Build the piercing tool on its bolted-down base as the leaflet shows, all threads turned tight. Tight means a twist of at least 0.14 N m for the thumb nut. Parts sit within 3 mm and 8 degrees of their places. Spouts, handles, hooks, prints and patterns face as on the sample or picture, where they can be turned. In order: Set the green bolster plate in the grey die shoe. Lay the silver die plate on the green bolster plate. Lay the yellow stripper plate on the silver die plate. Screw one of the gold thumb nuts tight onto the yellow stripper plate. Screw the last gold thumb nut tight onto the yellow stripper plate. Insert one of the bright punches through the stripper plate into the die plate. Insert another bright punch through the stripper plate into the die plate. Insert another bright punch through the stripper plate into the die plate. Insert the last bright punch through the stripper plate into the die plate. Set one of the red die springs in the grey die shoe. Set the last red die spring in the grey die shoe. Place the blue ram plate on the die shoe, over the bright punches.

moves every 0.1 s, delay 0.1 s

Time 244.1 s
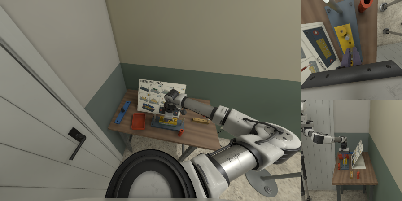C548 R529657343500600501481501402009e585576276 E500549

hold
hold
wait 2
R500500500500500500518
hold
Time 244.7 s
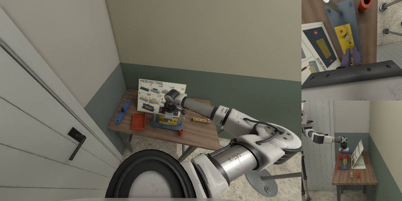C549 R528657343500600501481501402009e585576276 E500549

hold
hold
hold
hold
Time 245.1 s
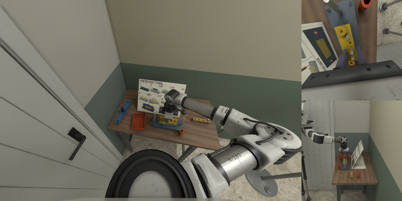C549 R528657343500600501481501402027e585576276 E500549

R500495500
R501485501
R506475503
R515471508
R529477515
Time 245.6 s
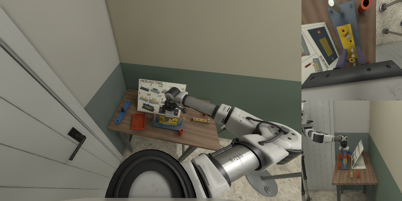C549 R529651344500600501481501402027e586573275 E500549

R545487524
R556496530
R561500532
R561501529
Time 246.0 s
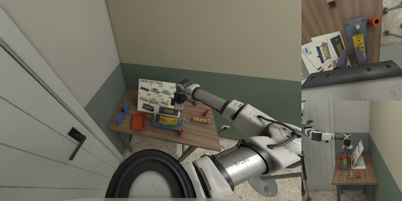C548 R548645354500600501481501402027e586570273 E500549

R560501521
R559501512
R559501502
R558501493e504505487
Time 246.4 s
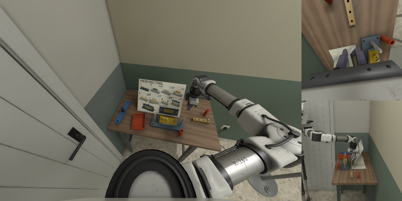C549 R570645361500600501481501402027e586571273 E500549

R558500484e505504481
R555502480e505504478
R550506479e504505479
R540514482e503508487
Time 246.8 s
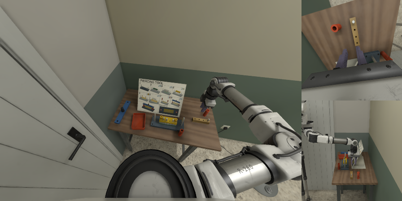C549 R595645355500600501481501402027e588573264 E500549

R529525486e502514491
R518529491
R509528495
R504518499
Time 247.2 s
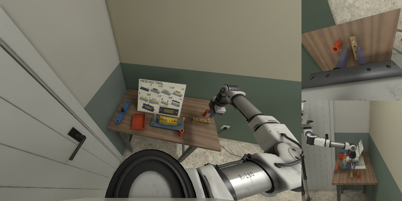C548 R605654349500600501481501402027e589578262 E500549

R500509500
hold
hold
hold
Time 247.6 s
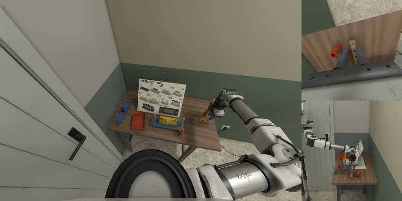C548 R606659349500600501481501402027e589580262 E500549

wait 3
R501505498
R502510496
R502515495
R501516498
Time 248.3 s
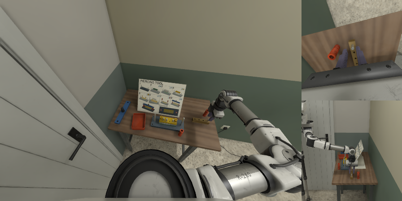C549 R607661348501600501481501402027e589581261 E500549

R500514499
R499510500
hold
hold
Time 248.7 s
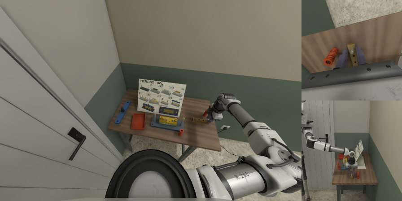C549 R607666347500600501481501402027e589584261 E500549

R501500500
hold
hold
R500500500500500500474
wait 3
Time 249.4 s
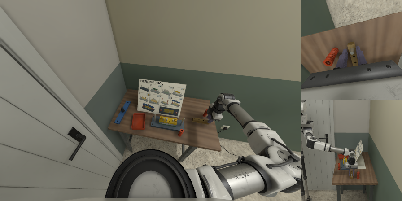C549 R607666347501600501481501402027e589584262 E500549

hold
hold
hold
hold
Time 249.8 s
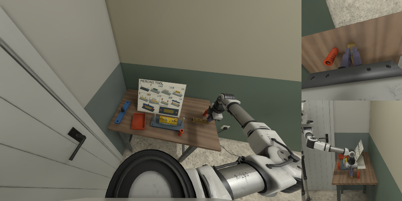C549 R607666347501600501481501402009e589584262 E500549

R500496500
R500489500
R500473500
R500455500
R499441500
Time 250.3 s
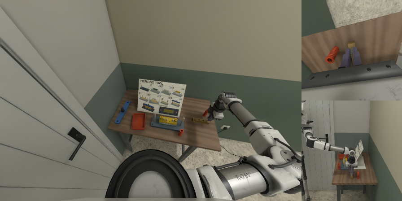C549 R607661347501600501481501402009e589581261 E500549

R497438499
R490443499
R483452499
R473463499
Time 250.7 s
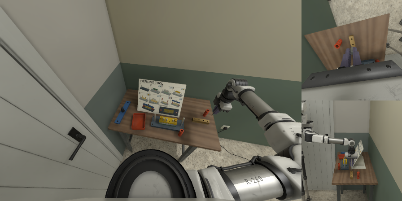C548 R605638347501600501481501402009e589569258 E500549

R464472497e499487493
R454480496e499489494
R445489496
R436496496
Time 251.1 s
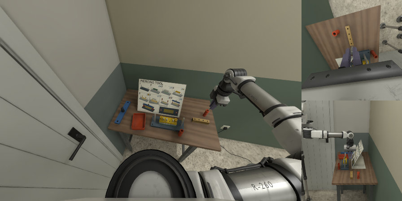C549 R592626346501600501481501402009e588562255 E500549

R430499495
R428500494
R429500494
R435504495
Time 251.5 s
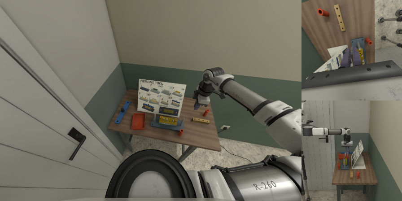C549 R565624345501600501481501402009e587558257 E500549

R443510496e497503522
R454519497
R463528498
R472536498
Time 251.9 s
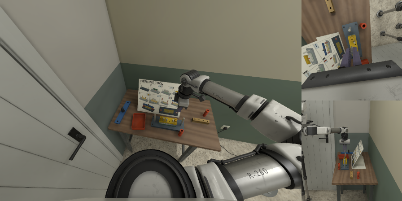C548 R541628343501600501481501402009e586558265 E500549

R481542498
R490540499
R495531500
R498518500
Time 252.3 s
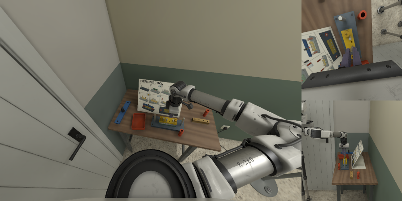C549 R533645342500600501481501402009e586566272 E500549

R500508500
hold
hold
hold
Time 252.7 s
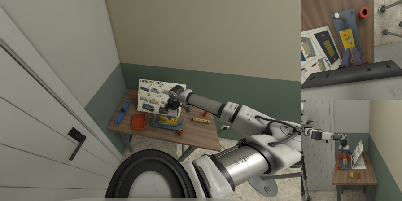C549 R533649342500600501481501402009e586567273 E500549

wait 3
R501500500
R502502499
R503503499
R503504499
R502504500
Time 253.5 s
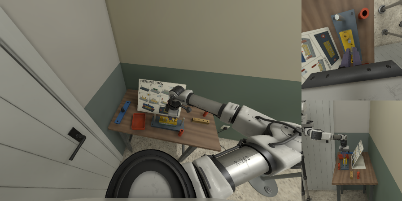C549 R533649342500600501481501402009e586567272 E500549

R501505500
R500505500
R500505500
R500506500
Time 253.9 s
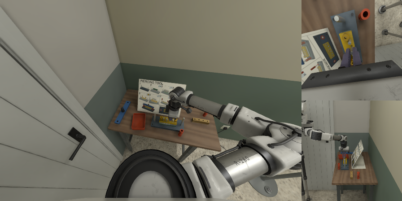C549 R534652342500600501481501402009e586569272 E500549

R500506500
R500506500
R500505500
R500506500
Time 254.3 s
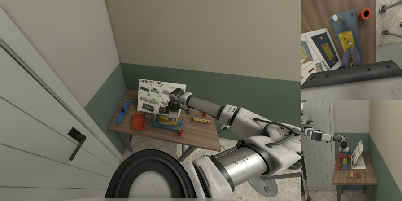C549 R534654342500600501481501402009e586570272 E500549

R500506500
R500506500
R500506500
R500506500
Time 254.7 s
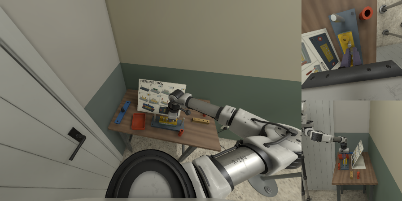C549 R534656342500600501481501402009e586571273 E500549

R500506500
R500500500
hold
hold
